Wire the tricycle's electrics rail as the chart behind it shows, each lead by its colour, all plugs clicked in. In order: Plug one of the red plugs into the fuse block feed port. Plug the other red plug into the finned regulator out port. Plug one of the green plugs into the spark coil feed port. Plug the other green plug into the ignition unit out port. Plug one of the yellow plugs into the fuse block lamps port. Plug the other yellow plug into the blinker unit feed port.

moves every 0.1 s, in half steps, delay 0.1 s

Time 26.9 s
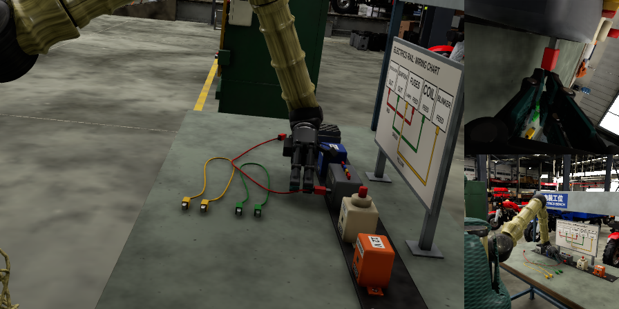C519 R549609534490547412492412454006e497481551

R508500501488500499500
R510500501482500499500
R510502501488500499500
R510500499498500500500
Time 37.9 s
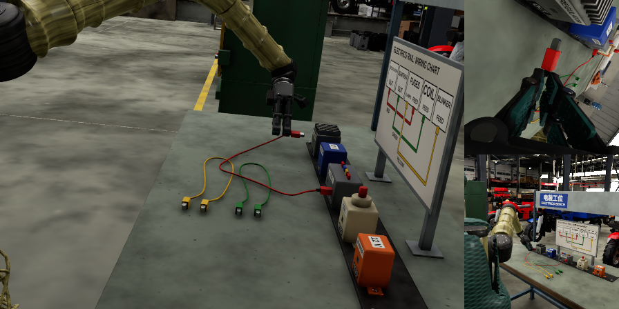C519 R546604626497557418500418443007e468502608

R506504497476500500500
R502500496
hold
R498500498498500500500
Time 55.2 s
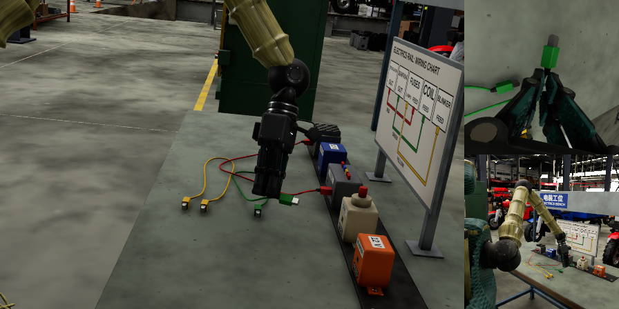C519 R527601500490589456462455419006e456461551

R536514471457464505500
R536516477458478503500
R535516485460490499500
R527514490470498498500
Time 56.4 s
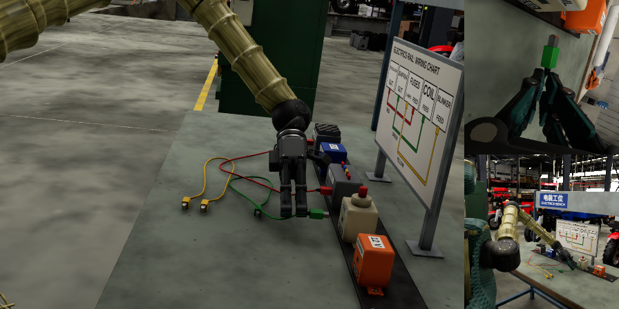C519 R540606493502558419485420442006e456496580

R507508513498494502500
R503506506498496502500
hold
hold
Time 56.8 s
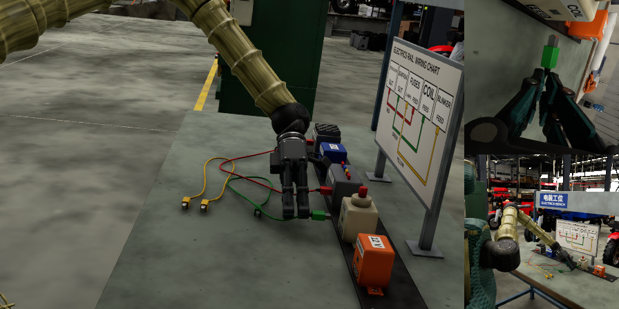C519 R541608496503557418489418443006e455499581

hold
hold
R500498500498500500500
R504500502492500499500
R506504504486502499500
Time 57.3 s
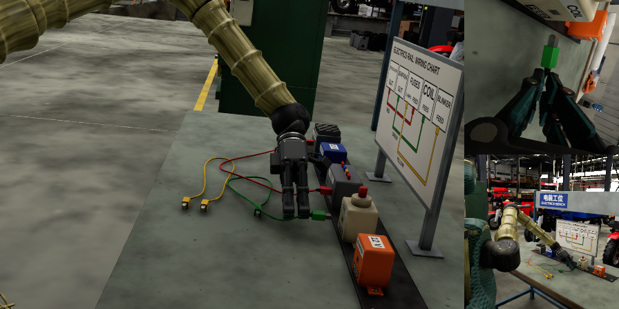C519 R541608495503556418489418444006e455499581

R508506505482502499500
R510506503480500498500
R508504501480500498500e501544514
R508504503482502499500e508534505
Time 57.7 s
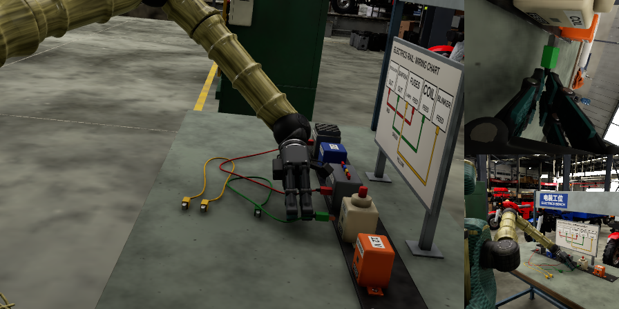C519 R544609496503545411487411455006e455509586

R510502501482502499500e512528499
R510502501486500499500
R510502501492500499500
R510500501496500500500
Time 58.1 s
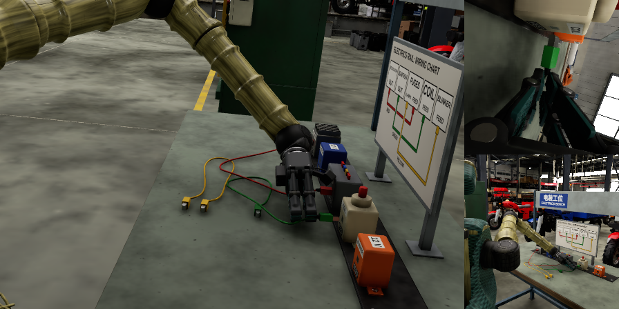C519 R545610496502535406486407465006e457515586

R510500499
R510500499
R510500499498500500500
R510500501488500499500
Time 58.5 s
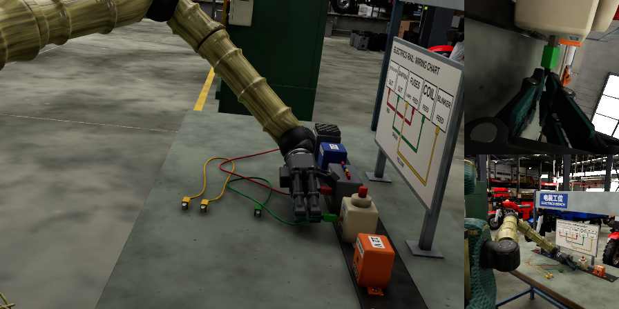C519 R548610496502533406487407467006e458517586

R512500501482498499500
R516500501488498499500
R518498501498496500500
R522496500504496498500
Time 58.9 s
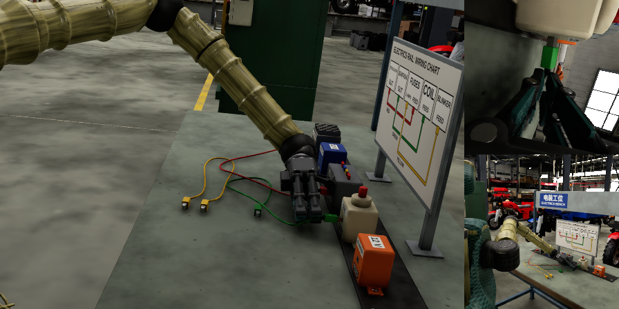C519 R548610496500526403487404475006e458524587

R526498500506496498500
R502502500500500500500
hold
hold
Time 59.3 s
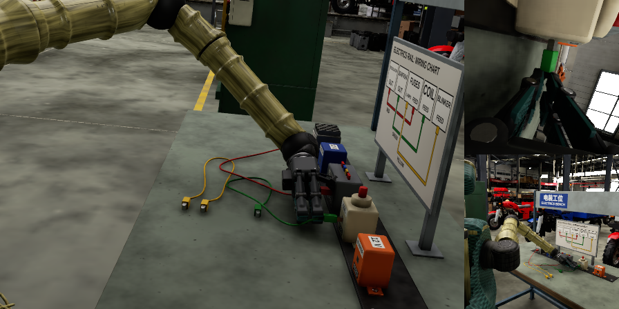C519 R548611496500527404487405473007e459522586

hold
hold
hold
hold
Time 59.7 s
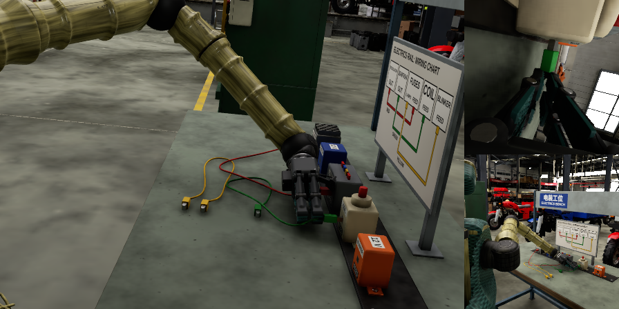C519 R549611496500527404487405473007e459523586

R496500500
R494500500
R494500502
R492500501
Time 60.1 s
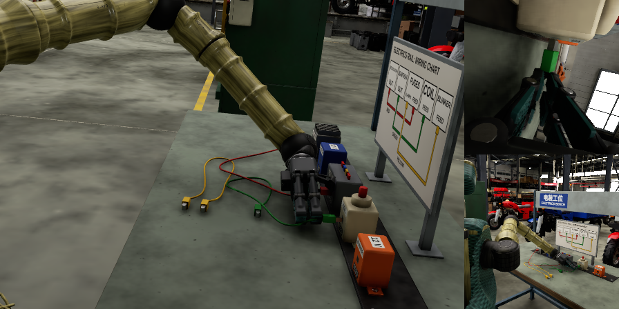C519 R548611496500527404487405473007e459523586

R492500501
R492498499504500500500
R488492495524500504500e497444490
R483484491544500506500
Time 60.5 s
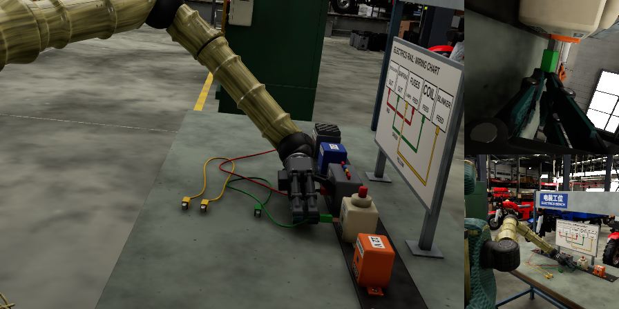C519 R546611497500530405487405470007e458522587

R483484493542500503500
R490492499522500502500
hold
hold
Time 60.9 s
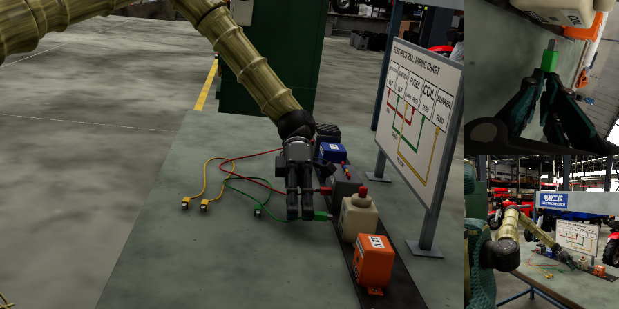C519 R543608495500550414490414450007e458503581

hold
hold
hold
R498500500
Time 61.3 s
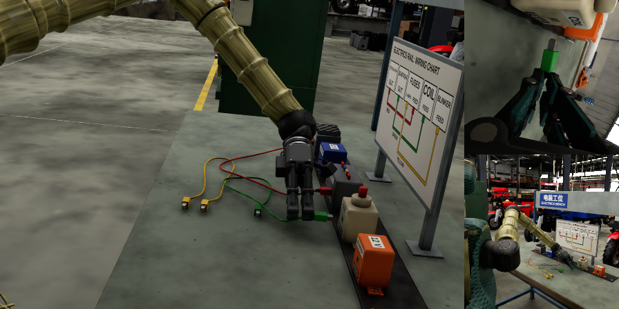C519 R544608495499550414490414450007e458503581

R498498498
hold
hold
hold
hold
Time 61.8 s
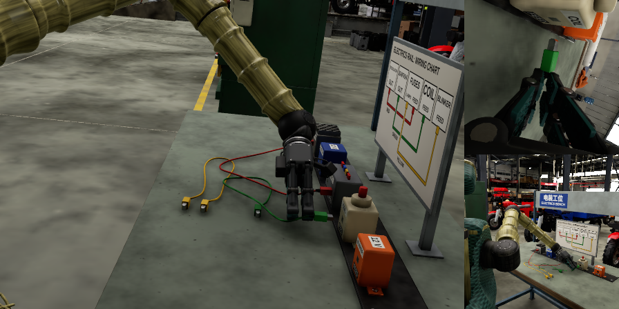C519 R544608495499550413490414450007e458503581

R502500502502500500500
R506502504506500500500
R508502505508500501500
R508502503506500500500
R508502501506500500500
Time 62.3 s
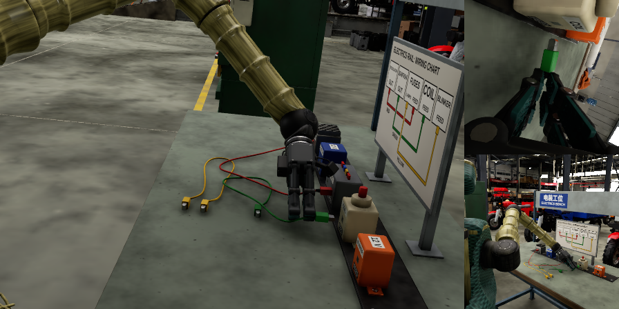C519 R545609496499553415490416447007e459501579

R510502501506500498500
R510500501506500498500
R508500503
R508498501
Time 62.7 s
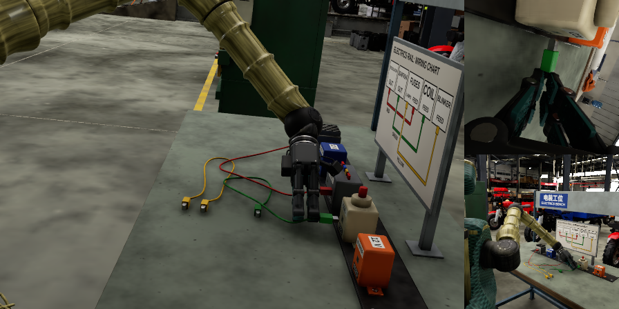C519 R547609496499557418490418444007e461499576

R508500501
R510500499
R510500499496500502500
R508500501482500501500
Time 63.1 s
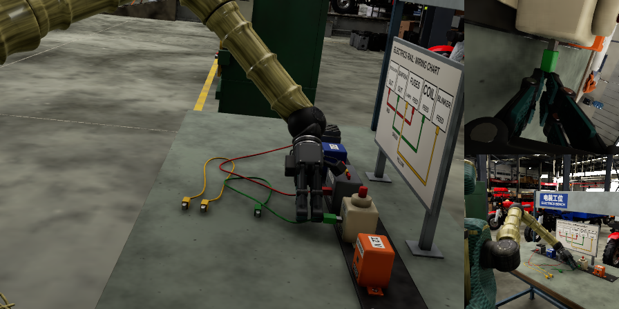C519 R548609496499557418490418443007e463500575

R510500505474500500500
R514502505482498499500
R512500501496498500500
R512498499508498499500
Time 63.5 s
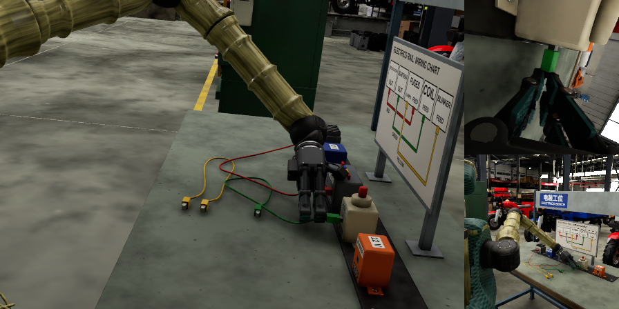C519 R550610497498546411490412455007e462509580

R516496499512498499500
R518498501
R516500501
hold
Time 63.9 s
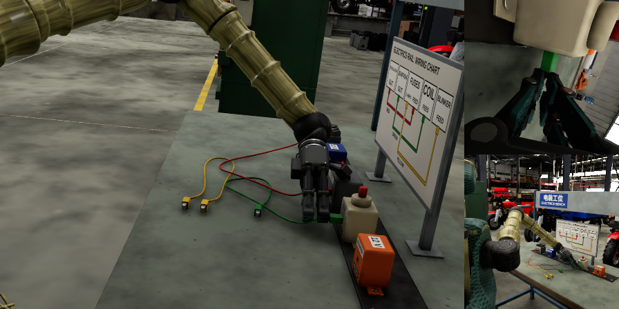C519 R552609496497551414490414450007e464506577

hold
R508500501
R504498500
R502498502
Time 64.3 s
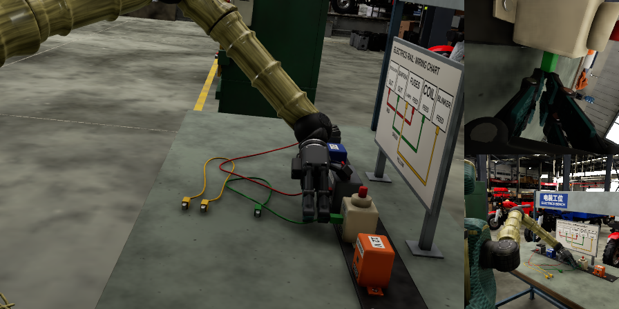C519 R552609496497551414490414450007e464506577

hold
hold
R500500500500500500500
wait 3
R500500500500500500539
hold
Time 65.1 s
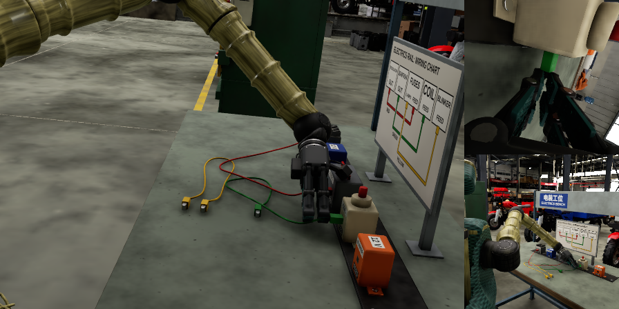C519 R552609496498551414490414450007e464506577

hold
hold
R498496502502500500500
R497492508510498499500
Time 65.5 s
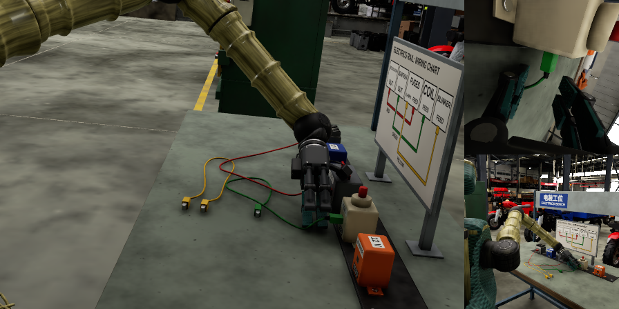C519 R552609496498551414490414450046e464506577

R493486513520498498500
R482476521530502498500
R474472526538508499500
R466472529542522497500
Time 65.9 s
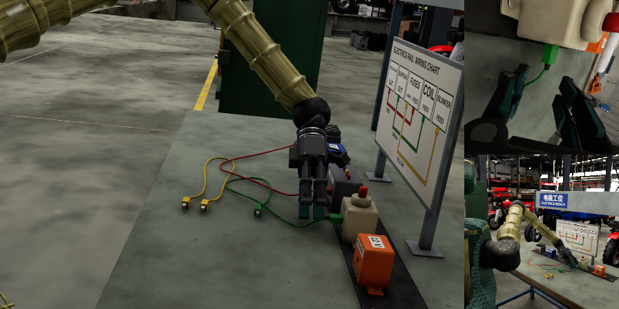C519 R549606500498565424489424436046e463494573

R461478531545538494500
R459482531545550492500
R457484531545556488500
R455486530544560481500
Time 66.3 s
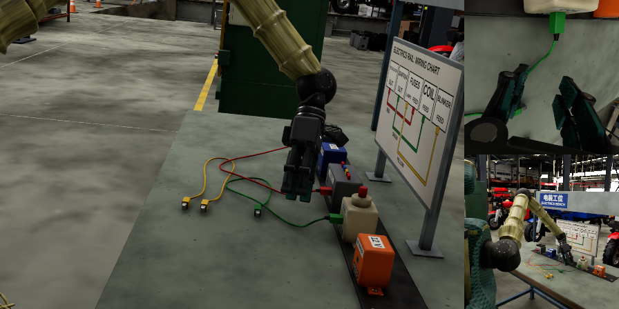C519 R541601507485586451463449422046e463473556

R455490532542560477500
R455492532538562473500
R455494530534562471500
R453498530531560466500
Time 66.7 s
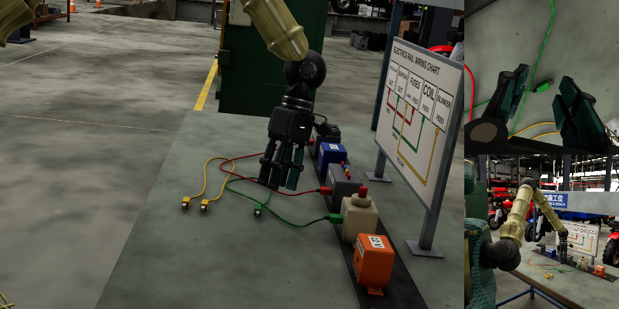C519 R532599513489598484424481437046e460456540

R456502528525560462500
R456506526521562460500
R460512527517558459500
R468520523511552459500
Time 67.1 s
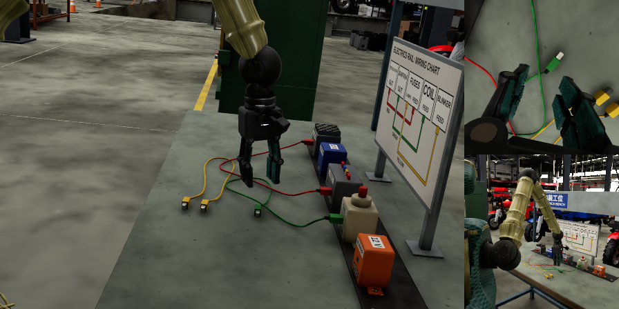C519 R524600519511599501405511471046e451443530

R477526516507540462500
R489524509502524472500
R500518504501510482500
hold
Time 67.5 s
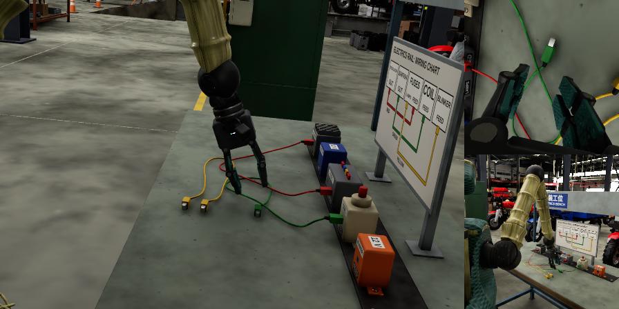C519 R519605522539592499408539502046e453440516

hold
hold
hold
hold
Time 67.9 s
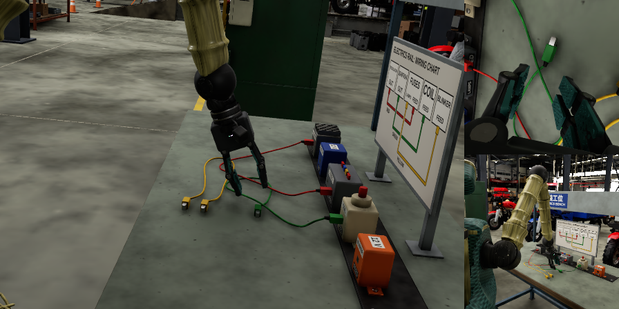C519 R519606523541591499409541502046e456441512

hold
R500500500
R500502502
hold
R500500500
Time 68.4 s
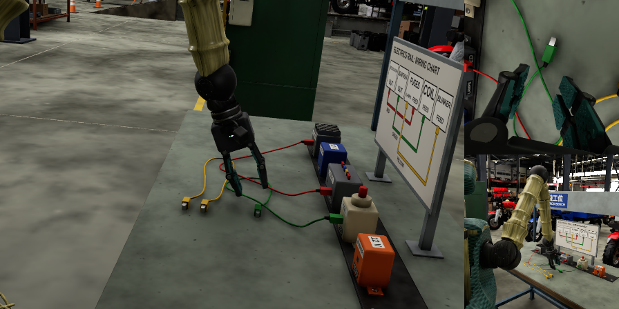C519 R519606523541591499409541502046e456441511

R500498500
R500498500500500500482
R502504496
R505510490500502500500
